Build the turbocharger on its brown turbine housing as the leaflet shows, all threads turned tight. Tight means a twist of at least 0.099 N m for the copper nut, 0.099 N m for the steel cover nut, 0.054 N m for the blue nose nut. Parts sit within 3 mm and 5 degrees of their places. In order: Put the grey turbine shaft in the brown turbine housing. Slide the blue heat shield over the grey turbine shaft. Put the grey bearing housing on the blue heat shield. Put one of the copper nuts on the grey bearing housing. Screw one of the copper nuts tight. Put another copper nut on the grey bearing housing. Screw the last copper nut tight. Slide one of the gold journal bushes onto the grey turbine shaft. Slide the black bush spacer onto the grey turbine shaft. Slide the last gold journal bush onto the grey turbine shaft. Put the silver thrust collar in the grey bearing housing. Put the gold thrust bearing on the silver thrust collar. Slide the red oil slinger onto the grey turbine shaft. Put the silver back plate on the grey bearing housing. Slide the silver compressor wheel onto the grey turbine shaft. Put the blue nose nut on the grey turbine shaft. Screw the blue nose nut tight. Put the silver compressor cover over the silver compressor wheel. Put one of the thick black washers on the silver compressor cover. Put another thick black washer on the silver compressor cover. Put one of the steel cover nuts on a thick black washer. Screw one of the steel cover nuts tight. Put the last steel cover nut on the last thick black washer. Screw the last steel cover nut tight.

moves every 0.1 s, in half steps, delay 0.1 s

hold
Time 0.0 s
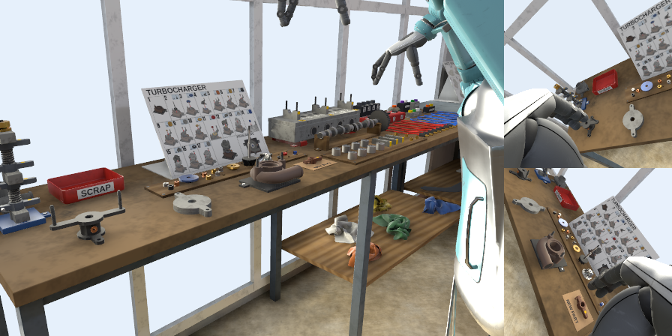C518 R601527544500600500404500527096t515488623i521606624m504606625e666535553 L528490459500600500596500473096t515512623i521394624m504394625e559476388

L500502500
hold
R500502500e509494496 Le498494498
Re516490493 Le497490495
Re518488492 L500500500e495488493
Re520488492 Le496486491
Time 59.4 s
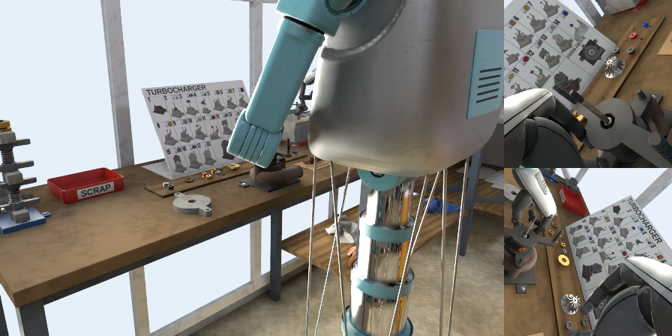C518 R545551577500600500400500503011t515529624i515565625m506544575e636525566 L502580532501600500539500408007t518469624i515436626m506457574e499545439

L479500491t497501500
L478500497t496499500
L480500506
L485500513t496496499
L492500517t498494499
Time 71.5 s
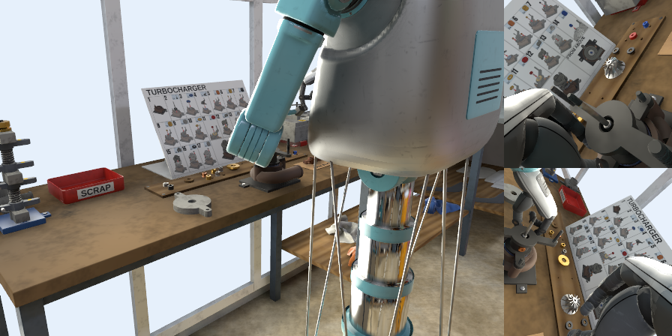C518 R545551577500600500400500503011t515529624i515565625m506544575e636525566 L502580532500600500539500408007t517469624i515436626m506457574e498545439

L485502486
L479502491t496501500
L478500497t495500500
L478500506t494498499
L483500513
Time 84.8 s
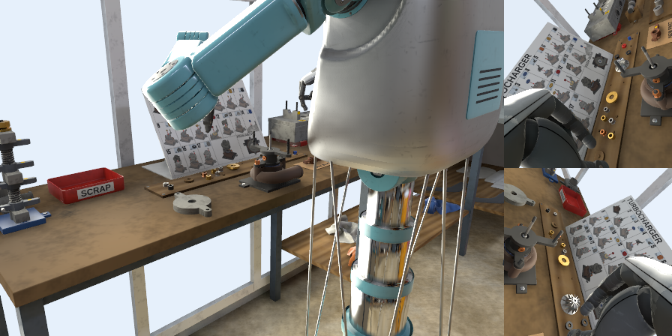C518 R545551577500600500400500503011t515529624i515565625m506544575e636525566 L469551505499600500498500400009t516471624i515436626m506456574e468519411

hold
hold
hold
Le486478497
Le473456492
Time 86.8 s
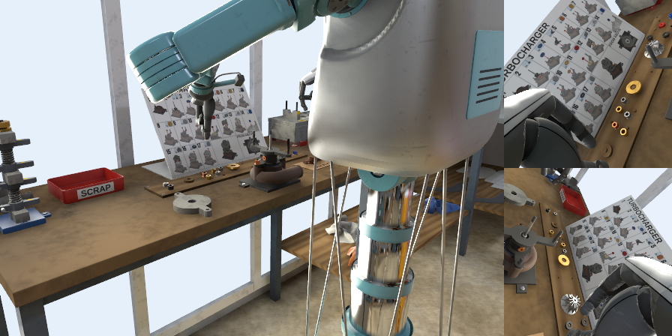C518 R545551577500600500400500503011t515529624i515565625m506544575e636525566 L466559516500600500531500405009t516471624i515436626m506456574e461510419

L491542553500450500500e528550569
L491544553500448502500e532548570
L491542553502448502500
L489542553502450502500
L488540555500450500500
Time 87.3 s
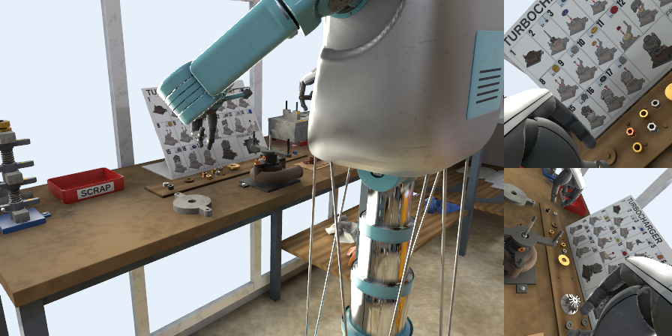C518 R545551577500600500400500503011t515529624i515565625m506544575e636525566 L463571531500600500574500433009t516471624i515436626m506456574e471525442

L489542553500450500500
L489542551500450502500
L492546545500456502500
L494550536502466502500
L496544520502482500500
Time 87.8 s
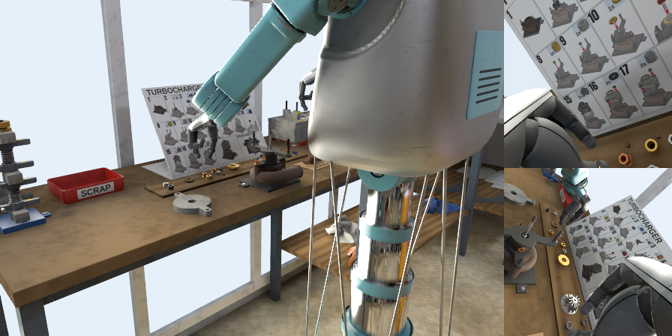C518 R545551577500600500400500503011t515529624i515565625m506544575e636525566 L460584544500600500595500468009t516471624i515436626m506456574e484529462

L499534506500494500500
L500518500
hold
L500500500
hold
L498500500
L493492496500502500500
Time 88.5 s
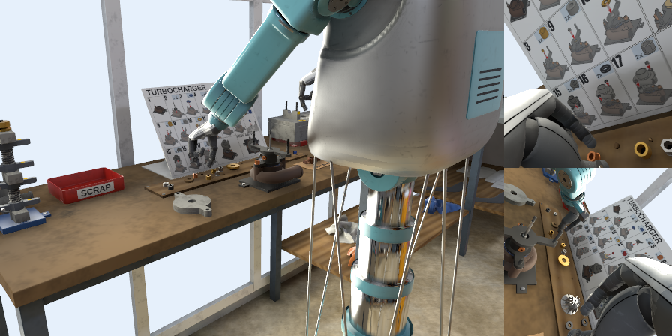C518 R545551577500600500400500503011t515529624i515565625m506544575e636525566 L460588545500600500596500471009t516471624i515436626m506456574e486529464

L484486490500504500500
L473486484500506500500e474492478
L467492481500506500500e474490476
L476506487
L493518496500502500500
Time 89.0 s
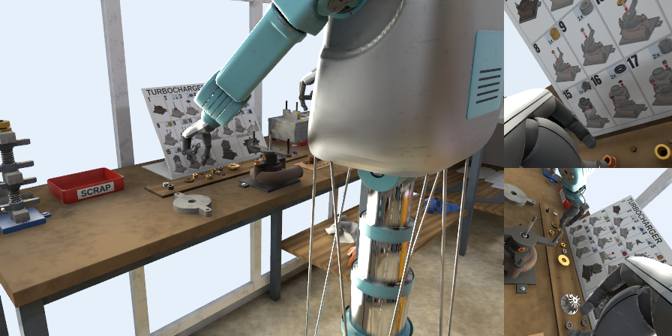C518 R545551577500600500400500503011t515529624i515565625m506544575e636525566 L455586542500600500595500467009t516471624i515436626m506456574e481528460

L502516500
hold
hold
L500500500
L500502500
L500508502
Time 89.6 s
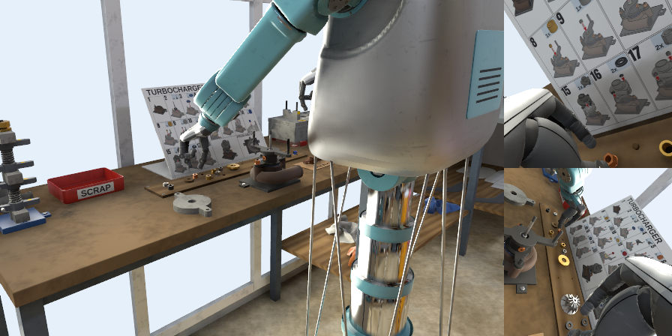C518 R545551577500600500400500503011t515529624i515565625m506544575e636525566 L454588541500600500594500467009t516471624i515436626m506456574e482528460

L500516500
L500524500
L500528500500498500500
L502524500
L502518500t499498500i500503500
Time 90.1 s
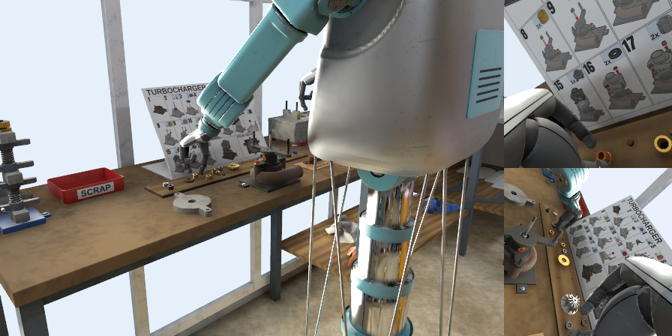C518 R545551577500600500400500503011t515529624i515565625m506544575e636525566 L454593541500600500594500467009t516471624i515436626m506456574e484529461

L500510500t499496500i500505500
Li501505500
Lt500496500i501506500
L500502500t500496500i500506500
Lt500501500i500503500
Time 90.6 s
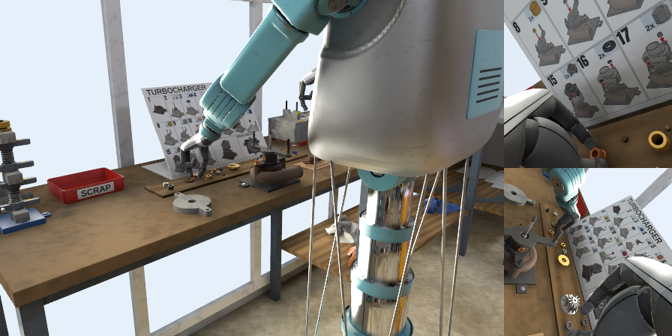C518 R545551577500600500400500503011t515529624i515565625m506544575e636525566 L454595541500600500595500467004t515467624i516440626m506456574e485529462

Lt501497499i501505498m500500499
L500502500500500500500t501492497i501508496m500500497
L500500500i501507497
L500486500t501491498i501507498m500500497
L502468500m500500497
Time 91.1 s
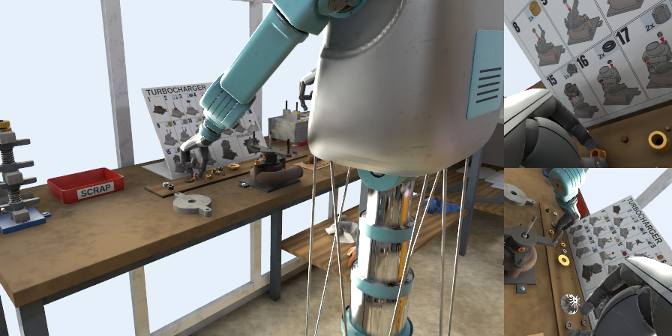C518 R545551577500600500400500503011t515529624i515565625m506544575e636525566 L454595541500600500595500467002t515466624i516443625m506456572e485529462

L510448500500504500500i501508498m500500497
L520432500500510500500m500500497
L534408503500518500500e469484481
L546390504500522500500m500500497e466478487
L554384504500524500500e472476496
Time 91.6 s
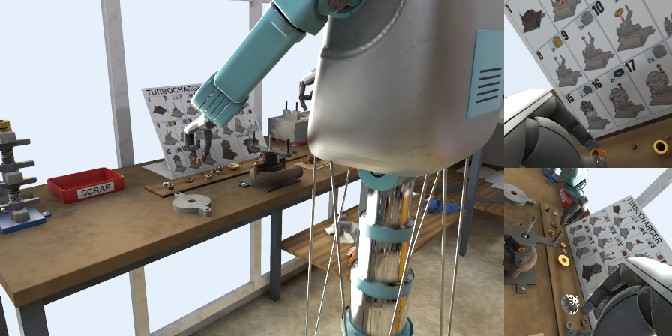C518 R545551577500600500400500503011t515529624i515565625m506544575e636525566 L458580542500600501592500461002t515466624i516442626m506456568e480528458

L564388506498526500500e480476508
L584408508498528500500m500500497e494484519
L607434509498528500500e509494526
L623464510500526500500e524504532
L629494509500526500500
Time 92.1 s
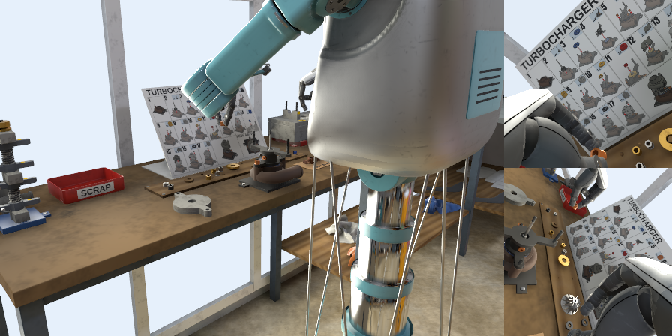C518 R545551577500600500400500503011t515529624i515565625m506544575e636525566 L482553543499600501578501438002t515466624i516442626m507456564e478524462

L625526509498526498500
L617550509498526498500
L601570507500524500500
L581578505500522500500e535526499
L556568504500516498500e523518497
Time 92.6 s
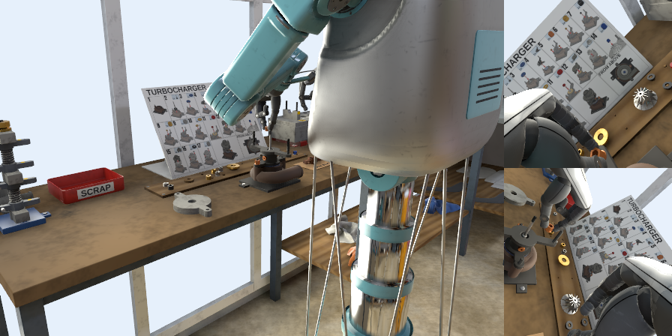C518 R545551577500600500400500503011t515529624i515565625m506544575e636525566 L511562546499600500563501423002t515466624i516442626m507456564e488530466

L535552501500510498500
L516536501500506500500
L506528499
L500514500
L498504500
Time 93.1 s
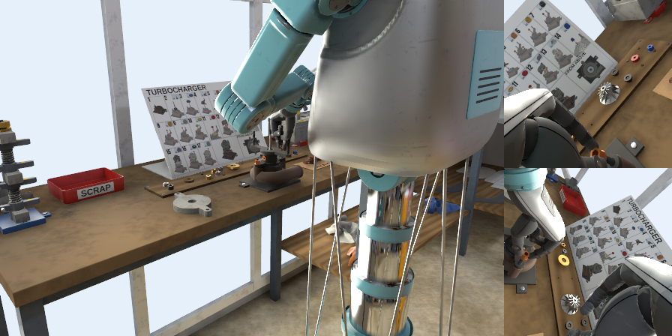C518 R545551577500600500400500503011t515529624i515565625m506544575e636525566 L520575546500600500556500417002t515466624i516442626m507456564e492533465

hold
hold
L500504500
L500508502
L500512502
L500514500
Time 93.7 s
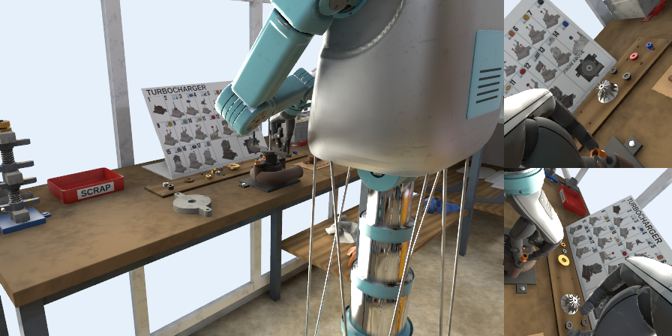C518 R545551577500600500400500503011t515529624i515565625m506544575e636525566 L519576546500600500556500417002t515466624i516442626m507456564e492533464

L500514500t500493498m500499499
L500512500
hold
L498502500
hold
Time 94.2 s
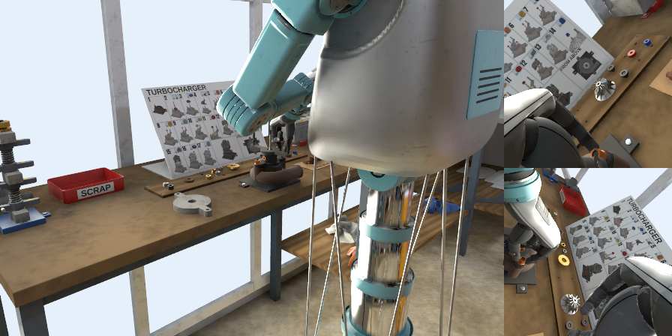C518 R545551577500600500400500503011t515529624i515565625m506544575e636525566 L519579546500600500556500417002t515466624i516443626m507455563e493534464

hold
Lt500496499i501504499
Lt500499500i500499500
Lt500501500
Lt500502500i500498500
Lt500502500i500498500
Lt500503500i499497500
Lt500503500i499496500
Lt500501500i499496500m500499503
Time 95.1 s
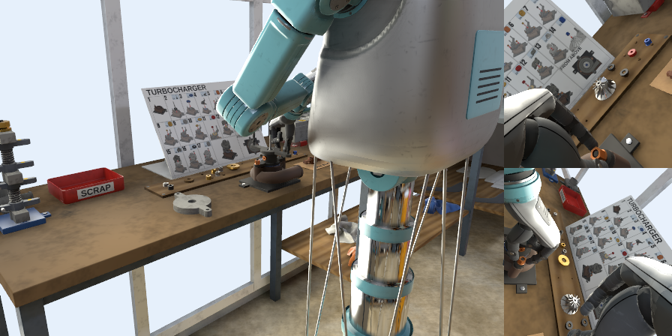C518 R545551577500600500400500503011t515529624i515565625m506544575e636525566 L519579546500600500556500417009t515470625i515439626m507455563e493534464

Lm500501507
Lm500503506
L502500500500494500500m500501506
L502500500500482500500m499499503
L500500500500462500500m499499503
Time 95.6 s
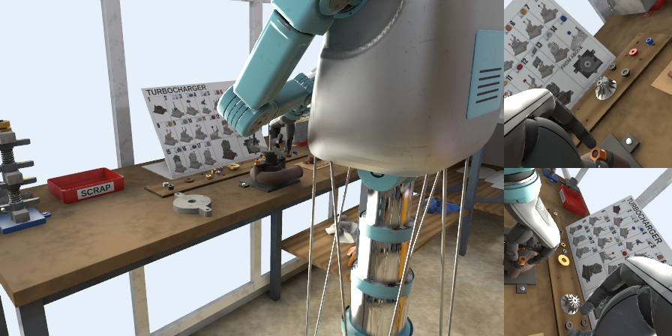C518 R545551577500600500400500503011t515529624i515565625m506544575e636525566 L519579546500600500559500419009t515471625i515436626m507457570e493534464

L500500500500442500500e551508527
L500500500500440500500m500500502e548502533
L502500500502452500500m500500502e530494531
L498500502500472500500e509488524
L489500504500488500500
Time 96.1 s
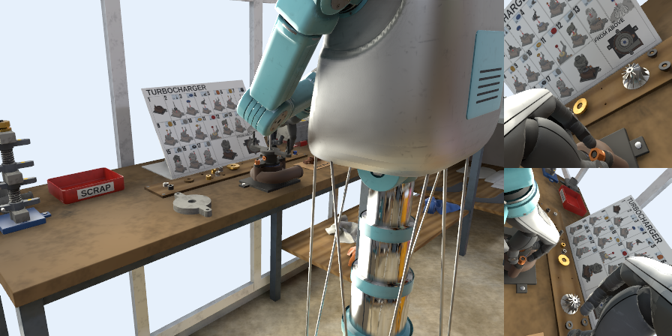C518 R545551577500600500400500503011t515529624i515565625m506544575e636525566 L519580546500600501588500453010t515471625i515436626m506456573e504535470

L485500501e484490507
L484500497e475490501
L483500494t501496499e478492497
L482500498
L483500504t501494499
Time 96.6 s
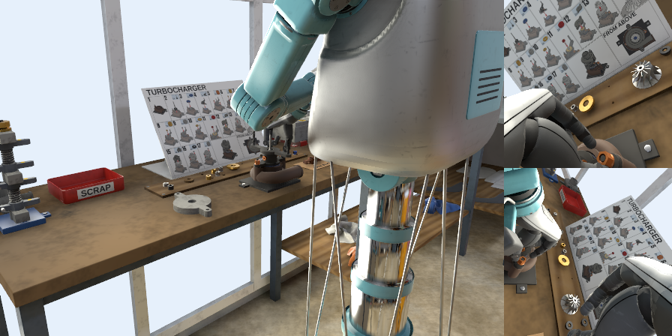C518 R545551577500600500400500503011t515529624i515565625m506544575e636525566 L516580546500600500590500455013t514474625i515436626m506456574e500533472

L483500511
L486500515t503493498
L496498520t504493498e497488516
L504500521e499484522
L509500524500502500500t504499500e505482524
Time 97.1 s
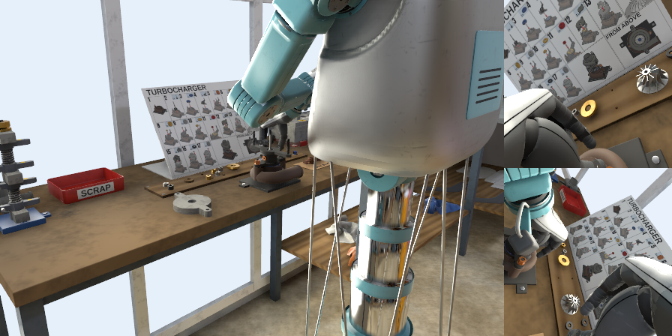C518 R545551577500600500400500503011t515529624i515565625m506544575e636525566 L513580549500600500590500456005t514466623i515436626m506456574e498531473

L514500519t503502501e509486522
L521498509t500504501e507490516
L522500494e502494509
L514500483t498503501e492498498
L505500478e485498493
